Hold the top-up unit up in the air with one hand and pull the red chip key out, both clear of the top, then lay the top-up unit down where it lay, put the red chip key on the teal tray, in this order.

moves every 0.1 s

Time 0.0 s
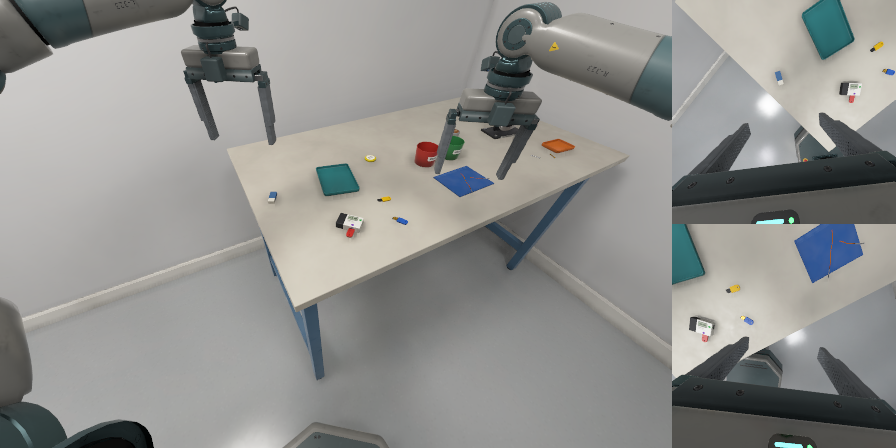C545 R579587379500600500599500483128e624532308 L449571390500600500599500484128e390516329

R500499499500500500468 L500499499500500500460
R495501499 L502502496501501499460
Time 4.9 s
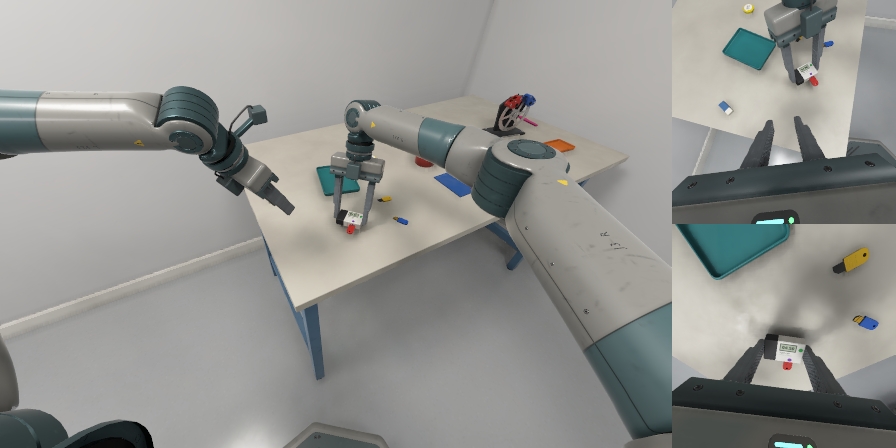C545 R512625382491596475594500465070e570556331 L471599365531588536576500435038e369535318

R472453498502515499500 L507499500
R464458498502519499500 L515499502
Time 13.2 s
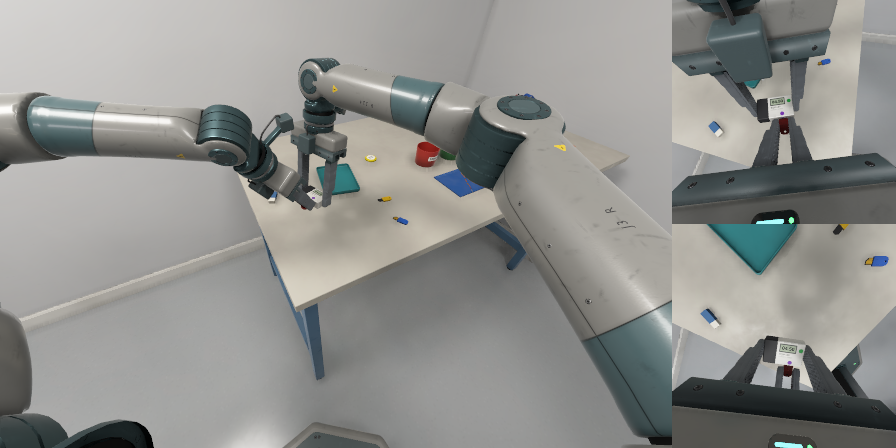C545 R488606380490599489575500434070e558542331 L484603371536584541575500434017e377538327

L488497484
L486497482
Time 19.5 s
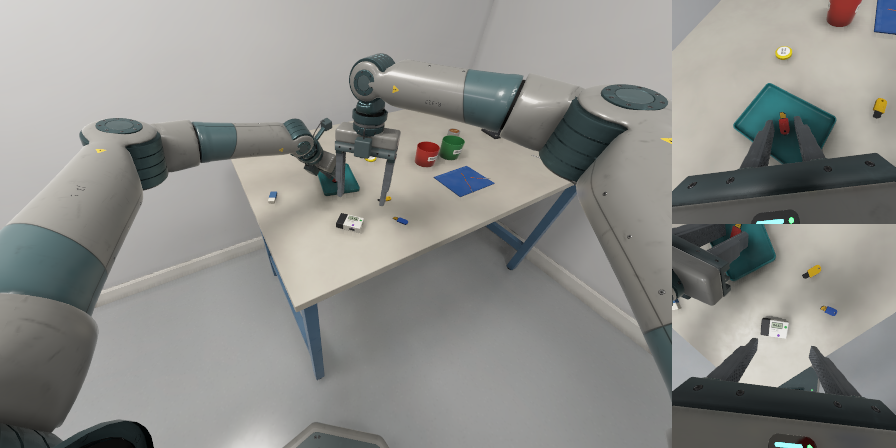C545 R518604378498600495594500467096e585538327 L502628436537578550581500441038e415556347

L499473496
L495459491
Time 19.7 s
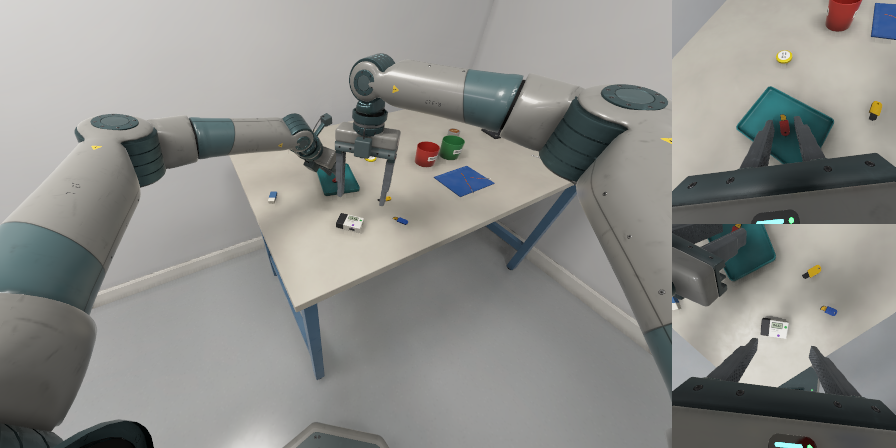C545 R518604378498600495594500467096e585538327 L502624435537578550581500441038e414554347

L491450486
L488446483
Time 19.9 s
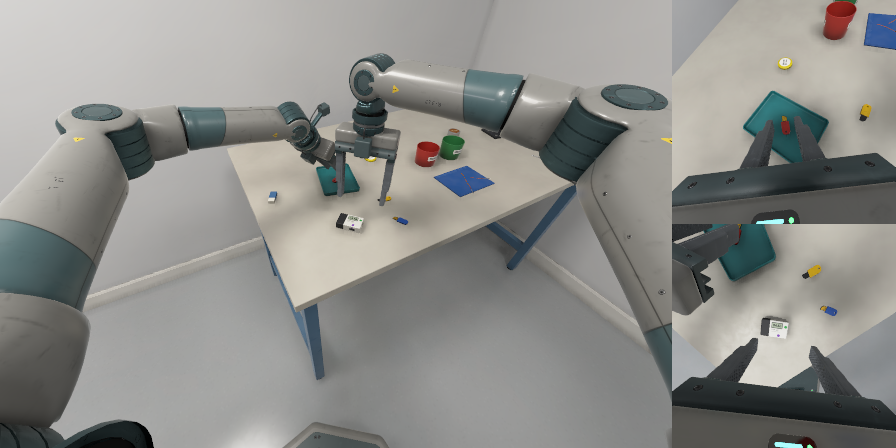C545 R517604378498600495594500467096e585538327 L500616433537578550581500441038e411550346

L489453482
L491464485
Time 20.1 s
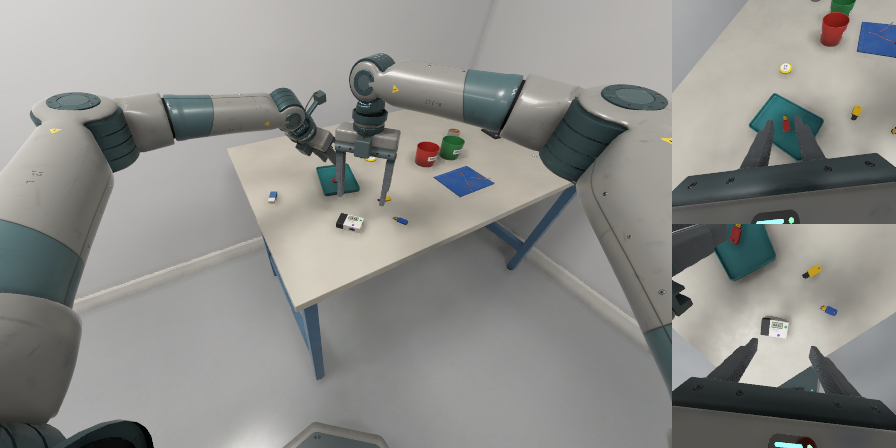C545 R518604378498600495594500467096e585538327 L498608431537578550581500441038e408546345

L494476489
hold
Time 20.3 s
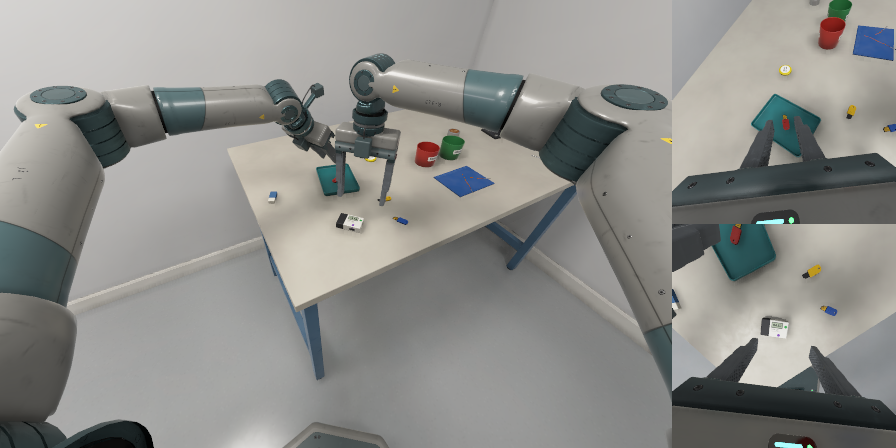C545 R518604378498600495594500467096e585538327 L497605429537578550581500441038e406543344

L499494497
hold
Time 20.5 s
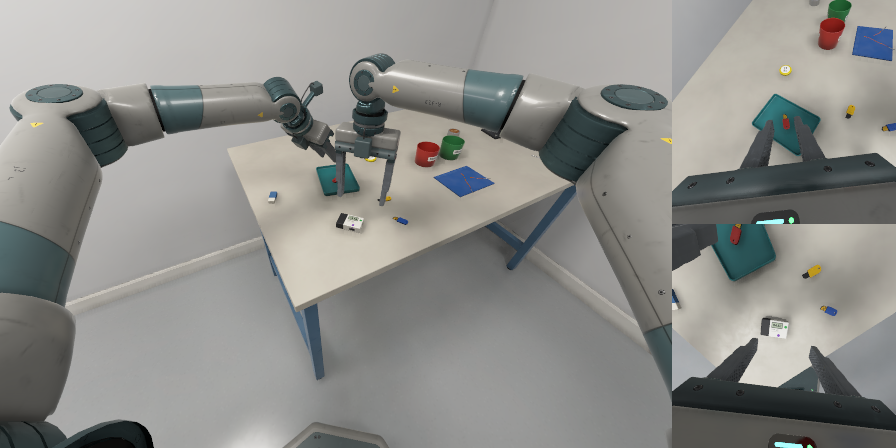C545 R518604378498600495594500467096e585538327 L497604429537578550581500441038e405543343

hold
hold
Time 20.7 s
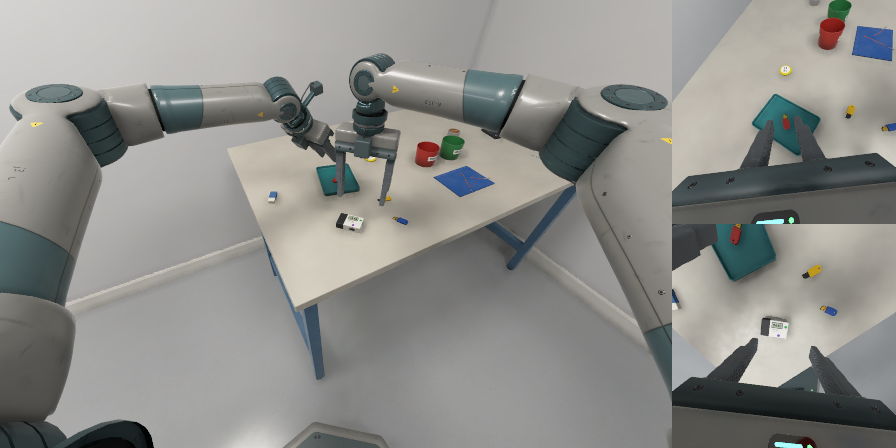C545 R518604378498600495594500467096e585538327 L497604429537578550581500441038e405542343

hold
hold
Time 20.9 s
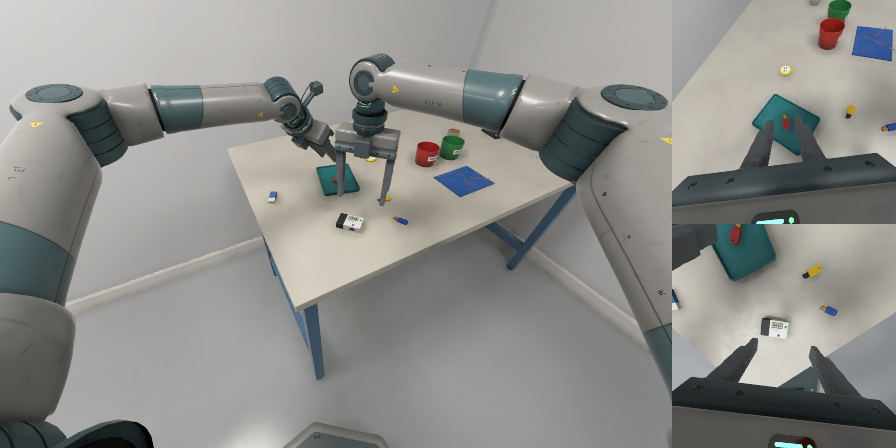C545 R518604378498600495594500467096e585538327 L497604429537578550581500441038e405542343

hold
hold
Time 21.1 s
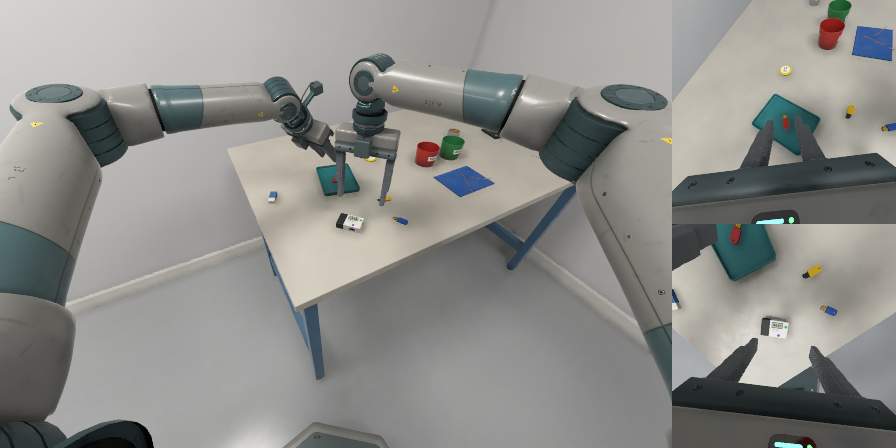C545 R518604378498600495594500467096e585538327 L497604429537578550581500441038e405542343

done
